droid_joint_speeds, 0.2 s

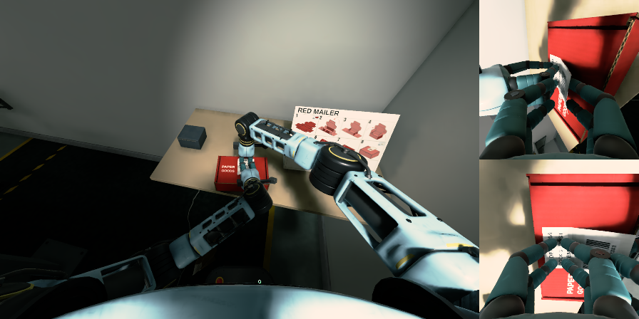R joints 70 2 -83 45 69 -78 -134, 569 -27 88, 4 0 -100, -100 2 -4, 5, tips 19 -11 131, 19 10 131, -19 11 131, -19 -11 131. L joints 14 -3 -56 93 -39 -78 62, 496 -28 115, 81 11 -58, -58 -3 -82, 16, tips 19 19 131, 19 -14 131, -19 -14 131, -19 19 131. Torso joints 774. Base. Head 0 52. Camera 124 0 668, 62 0 -79, 0 -100 0

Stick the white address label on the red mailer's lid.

[0.00, 0.01, 0.00, 0.02, 0.00, 0.00, 0.01, 0.91, 0.000, 0.000, 0.000, 0.000, 0.000, 0.000, 0.000, 0.000, 0.000, 0.000, 0.000, 0.000, -0.05, 0.01, -0.04, 0.06, -0.05, -0.04, 0.02, 0.98, 0.000, -0.037, -0.007, 0.000, 0.054, -0.014, 0.000, 0.050, -0.015, 0.000, -0.063, -0.016, 0.000, 0.000, 0.000, 0.00, 0.00, 0.00]
